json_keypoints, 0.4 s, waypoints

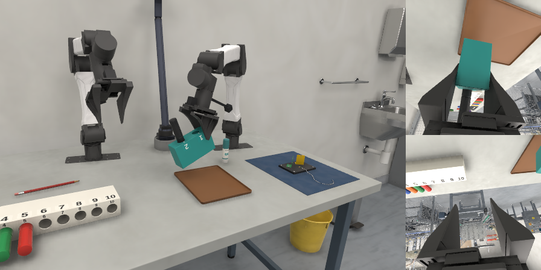R 334 -239 217, 59 16 -79, -28 96 -2, 60. L 306 64 146, 12 -28 -95, 97 21 6, 50. Camera 1154 -266 421, -89 34 -29, 34 94 5
{"right": {"points": [263.8, -257.4, 312.3, 345.5, -277.0, 217.8, 323.3, -200.3, 216.4]}, "left": {"points": [291.7, 97.8, 260.6, 340.1, 71.4, 148.4, 272.0, 56.5, 144.2]}}

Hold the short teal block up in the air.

{"right": {"points": [267.0, -265.4, 313.5, 347.7, -288.5, 218.9, 327.4, -211.3, 216.5]}, "left": {"points": [278.4, 84.3, 259.1, 335.1, 81.5, 149.3, 281.6, 57.4, 138.5]}}
